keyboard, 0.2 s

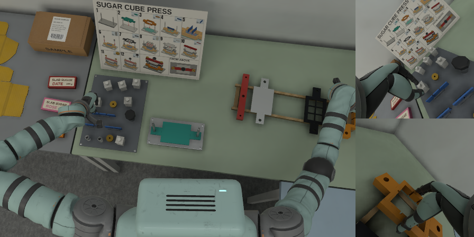R 664 1193 390, 2 100 0, 98 -2 -19, 80, tips 12 -7 104, 17 87 105, 3 85 105. L -304 1114 388, 0 100 0, -12 0 -99, 6, tips 13 -26 104, 13 -53 105, 5 -36 62. Base. Camera 1234, 0 96 29, 100 0 0

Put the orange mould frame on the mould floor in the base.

R> a5 r29 s1 x15
